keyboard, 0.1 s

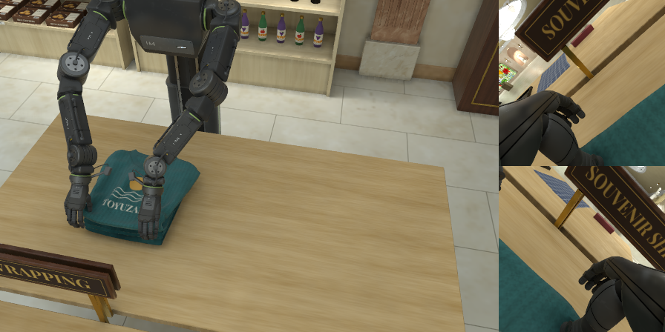R -506 1163 913, -1 100 -5, -15 -6 -99, 56, tips 12 5 104, 18 73 105, 3 73 105, -10 73 103, -22 72 92. L -300 1163 872, -1 100 -6, 15 6 99, 56, tips 13 -5 104, 18 -73 105, 4 -74 105, -11 -74 102, -23 -75 92. Base. Camera 2055, 1 71 70, 100 -1 0

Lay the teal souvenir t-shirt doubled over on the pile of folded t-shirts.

R> r7 s2 L> r7 s1
